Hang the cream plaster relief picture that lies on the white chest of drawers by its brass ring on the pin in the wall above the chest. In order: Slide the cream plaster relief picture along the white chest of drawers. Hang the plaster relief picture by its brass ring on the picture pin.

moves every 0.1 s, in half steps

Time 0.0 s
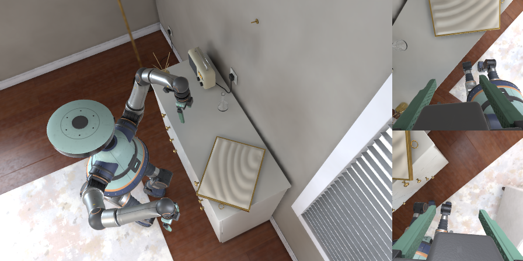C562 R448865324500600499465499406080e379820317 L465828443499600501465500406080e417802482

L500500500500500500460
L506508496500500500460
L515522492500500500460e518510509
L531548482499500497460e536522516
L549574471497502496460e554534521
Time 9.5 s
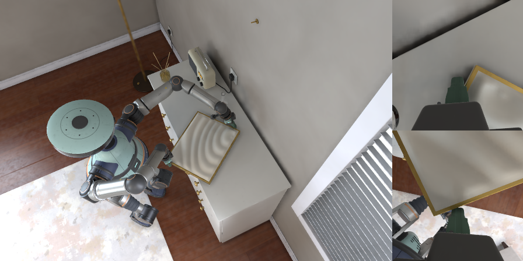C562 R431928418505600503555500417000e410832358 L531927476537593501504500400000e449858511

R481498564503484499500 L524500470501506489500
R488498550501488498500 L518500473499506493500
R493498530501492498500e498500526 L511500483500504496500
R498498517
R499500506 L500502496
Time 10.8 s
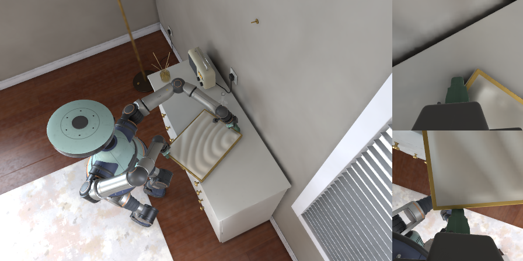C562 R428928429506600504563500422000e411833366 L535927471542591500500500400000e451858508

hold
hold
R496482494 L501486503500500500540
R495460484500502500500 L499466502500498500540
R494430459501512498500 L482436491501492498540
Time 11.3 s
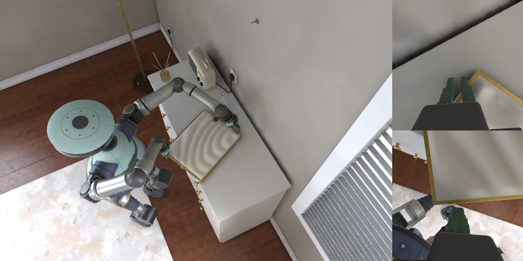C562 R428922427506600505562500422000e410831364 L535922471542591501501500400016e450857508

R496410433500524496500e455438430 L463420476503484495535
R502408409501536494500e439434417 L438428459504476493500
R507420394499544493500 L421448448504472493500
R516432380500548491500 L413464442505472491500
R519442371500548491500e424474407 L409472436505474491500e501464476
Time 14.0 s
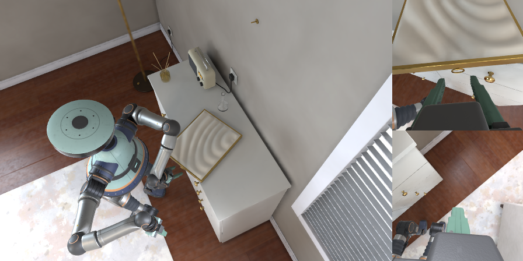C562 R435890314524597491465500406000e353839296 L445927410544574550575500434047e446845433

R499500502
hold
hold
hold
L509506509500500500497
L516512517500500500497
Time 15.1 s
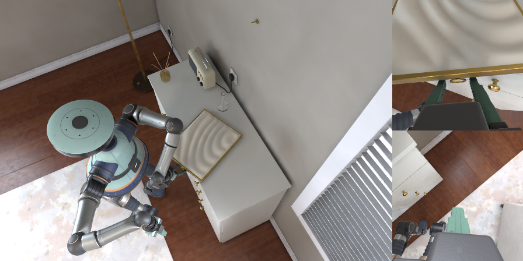C562 R434890314524597491465500406000e353839296 L450934416544574550575500434044e449847437

L505510507
hold
hold
L501500498500500500460
L501500498500500500460
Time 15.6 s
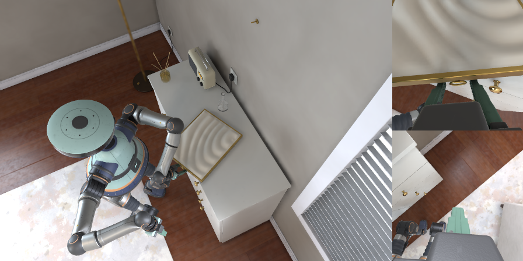C562 R434890314524597491465500406000e353839296 L451935417544574550575500434043e450848438

L500500500500500500460
L500500500500500500467
L500500500497500501500
L497500496489500508500
L493500492480500517500
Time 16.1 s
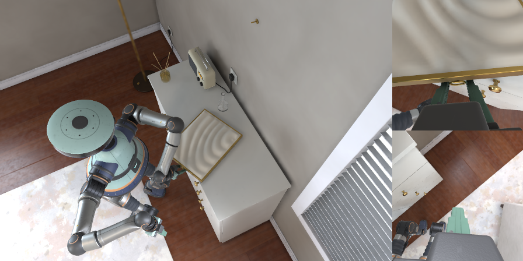C562 R435890314524597491465500406000e353839296 L451935416542577548575500434031e451847440

L490496488476500521500
L489492487476500521500
L489488487478500520500
L492484489480500517500
L495478493485500512500
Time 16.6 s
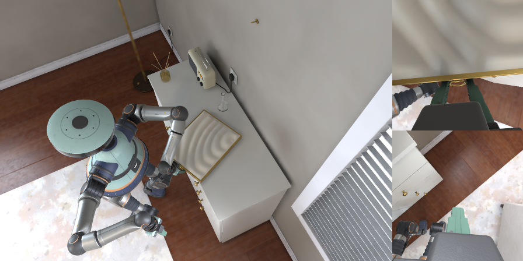C562 R435890314524597491465500406000e353839296 L448933413526592529575500433031e456845455

L497472496488500510500
L498468499492498507500
L500464500493498505500
L500466500495500504500
L500474500496500503500
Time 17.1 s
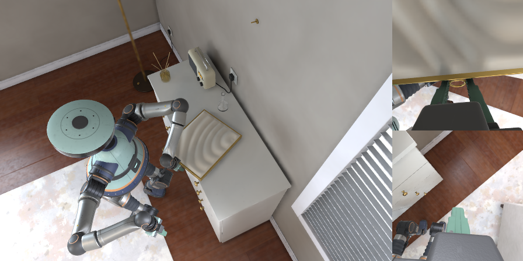C562 R435890314524597491465500406000e353839296 L448925413519596521575500434031e456842464

L500486500
hold
hold
hold
R500496500 L500496500
R500486500e500486500 L500486500e498482499
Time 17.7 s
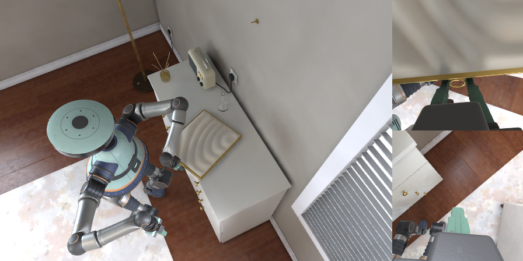C562 R435890314524597491465500406000e353838296 L448923413518596521575500434031e456842465

R500472500e500472500 L500472500e498466499
R500460500e500462500 L498458499e498458499
R500452500e500458500 L500448500e498456504
R500452500e500456500 L500448500e498454504
R500456500e500458500 L500454500e499456502
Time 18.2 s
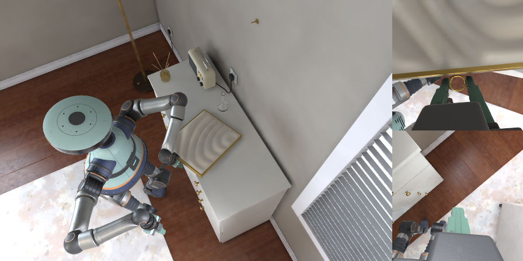C562 R435879314524597491465500406000e353829296 L448912413518596521575500434031e455831465

R500458500e500458500 L500458500e500458500
R500460500e500460500 L498458499e500458500
R500460500e500460500 L498458499e500458500
R500460500e500460500 L499458497e500458500
R498460499e500460500 L499458497e500458500
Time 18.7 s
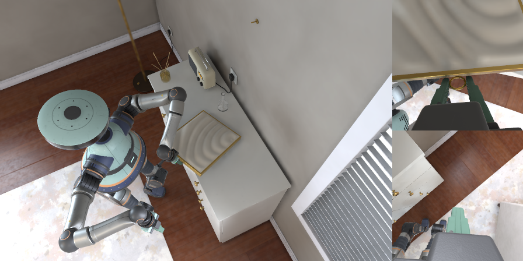C562 R435867314524597491465500406000e353817296 L448901413518596521575500434031e455819465

R498460499e500460500 L498458499e500458500
R500460500e500460500 L500458500e500458500
R500460500e500460500 L500460500e500458500
R500468500e500462500 L500466500e501462498
R500480500e499470497 L498476499e502472496
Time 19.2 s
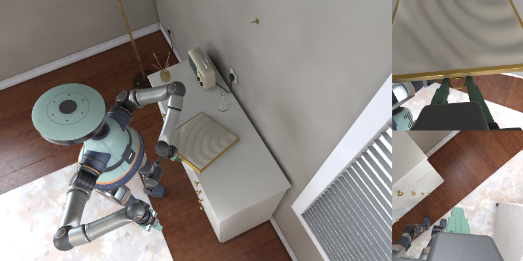C562 R435857314524597491465500406000e353806296 L448890413518596521575500434031e455808465

Le503488499
R498500499
hold
hold
hold
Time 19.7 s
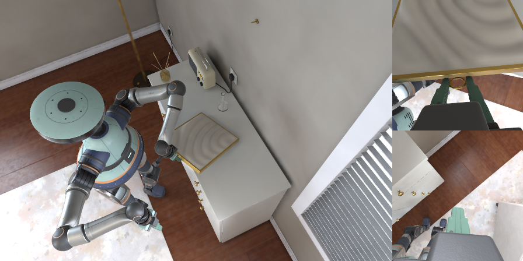C562 R435856314524597491465500406000e353805296 L448890413518596521575500434031e456807465

L500490500
L500478500
L500462500499500502500
L498446499
L499426497496500503500
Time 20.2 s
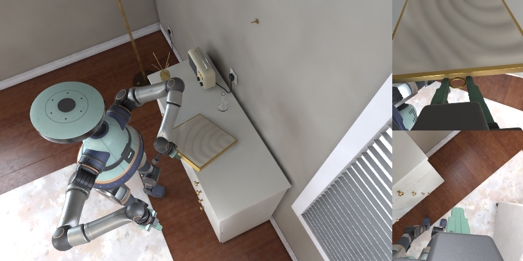C562 R435856314524597491465500406000e353805296 L448881413517596520575500434031e455804467

L499414497495500504500
L501404498492500507500e482464536
L500406500489500508500e481468537
L498402499486500509500e483474538
L500404500486500509500e484480535
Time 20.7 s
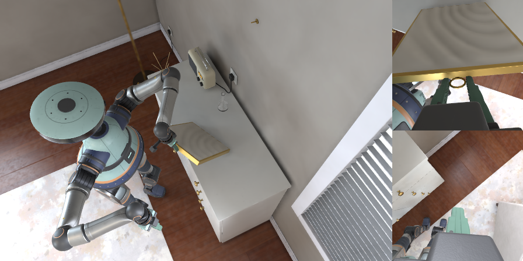C562 R435856314524597491465500406000e353805296 L448855413509599511575500434031e450796476

L510410507486500511500e487488538
L519416519485500512500e490496546
L535432541488500510500e492504554
L549452557493500505500e493510557
L558472566496500503500e494516555
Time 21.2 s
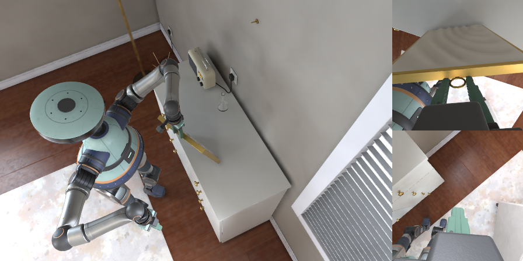C562 R435856314524597491465500406000e353805296 L457837423500600500574500433031e448796489

R500500500 L562480568e494518551
L562488568e493516544
L560496567501498498500e485506542
L553502559e484504535
L543506547e492508525
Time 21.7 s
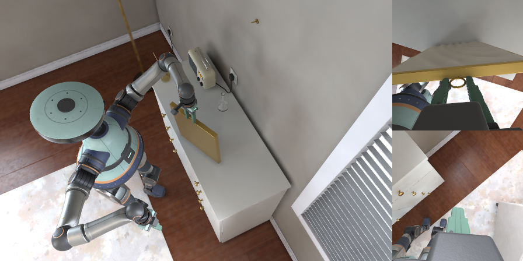C562 R434856314524597491465500406000e353805296 L471834440500600499574499433031e445799500

L530508533e494506515
L519508519e495500509
L507508508e497500505
L502508501e499500502
hold
hold
